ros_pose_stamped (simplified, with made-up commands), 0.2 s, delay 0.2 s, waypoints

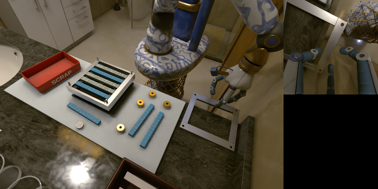R 238 415 26, 11 -9 -99, -99 -14 -10, 55, tips 0 -36 146, 31 18 146, -31 18 146. Camera 722 414 481, -51 -39 -77, -65 76 4
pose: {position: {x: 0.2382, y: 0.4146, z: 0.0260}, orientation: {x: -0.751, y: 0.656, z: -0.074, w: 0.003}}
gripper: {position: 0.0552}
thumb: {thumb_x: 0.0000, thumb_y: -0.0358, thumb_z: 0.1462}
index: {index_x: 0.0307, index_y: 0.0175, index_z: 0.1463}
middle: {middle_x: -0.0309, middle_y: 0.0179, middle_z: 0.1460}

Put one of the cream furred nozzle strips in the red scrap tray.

pose: {position: {x: 0.2876, y: 0.3254, z: 0.0660}, orientation: {x: -0.464, y: 0.884, z: -0.050, w: -0.020}}
gripper: {position: 0.0349}
thumb: {thumb_x: 0.0000, thumb_y: -0.0276, thumb_z: 0.1462}
index: {index_x: 0.0234, index_y: 0.0130, index_z: 0.1464}
middle: {middle_x: -0.0239, middle_y: 0.0143, middle_z: 0.1461}
